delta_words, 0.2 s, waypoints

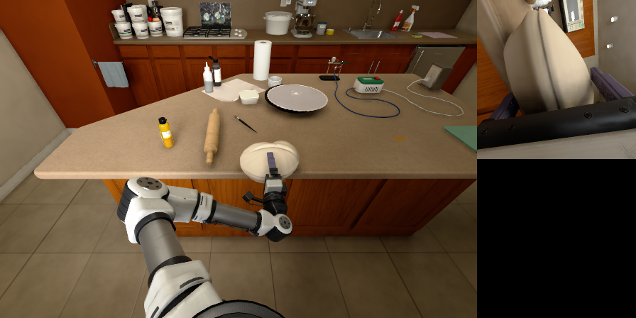R 106 514 530, -3 -11 99, 0 -99 -11, 110. Base. Head 0 42. Camera 1478, 0 67 74, 100 0 0

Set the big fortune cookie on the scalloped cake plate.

R down 2 away 2 tipaway 1 close 3 B500500500
